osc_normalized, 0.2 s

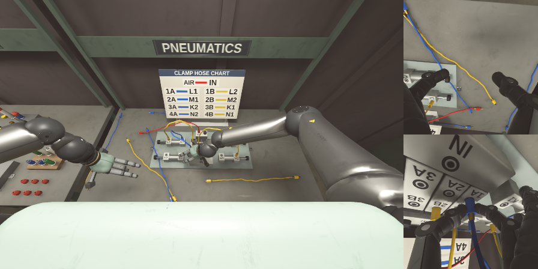R 477 55 75, 37 36 -86, -64 77 5, 7, tips 0 -13 143, 23 78 145, 0 12 146, -23 77 145. L 310 389 211, -1 -6 -100, 2 100 -6, 64, tips 0 42 140, 23 -103 129, 0 -40 142, -23 -103 129. Base. Head 0 57. Camera 121 2 818, 54 0 -84, 0 -100 0

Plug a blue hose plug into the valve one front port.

[-0.004, -0.002, -0.017, 0.000, 0.000, 0.000, 1.00, 0.000, 0.000, 0.000, 0.000, 0.000, 0.000, 0.000, -0.005, -0.006, 0.000, 0.000, 0.000, 0.000, 0.000, 0.000, 0.000, 0.000, 0.000, -0.02, 0.000, 0.000, 0.000, 0.000, 0.000, 0.000, 0.000, 0.000, 0.000, 0.000, 0.000, 0.000, 0.000, 0.000, 0.000, 0.000, 0.000]
